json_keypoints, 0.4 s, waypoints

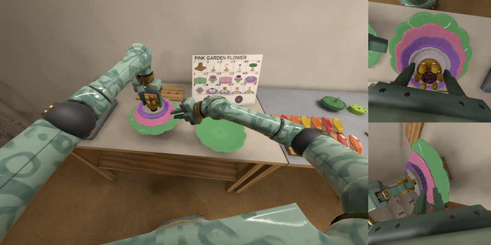R 534 -36 146, 46 71 -52, -29 -43 -85, 18. L 607 64 165, 0 -1 -100, 36 93 -1, 70. Base. Camera 133 -13 551, 65 -11 -76, -16 -99 0
{"right": {"points": [478.7, -121.5, 209.4, 539.7, -27.6, 162.4, 528.7, -43.9, 130.4]}, "left": {"points": [607.8, 65.7, 285.0, 623.7, 106.1, 164.3, 591.2, 21.7, 165.6]}, "base": [0.0, 0.0, 0.000]}

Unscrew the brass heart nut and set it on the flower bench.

{"right": {"points": [479.0, -121.8, 209.2, 540.1, -27.9, 162.2, 529.0, -44.2, 130.3]}, "left": {"points": [607.1, 65.5, 285.0, 637.8, 96.9, 164.5, 576.3, 30.6, 165.5]}, "base": [0.1, 0.1, 0.000]}
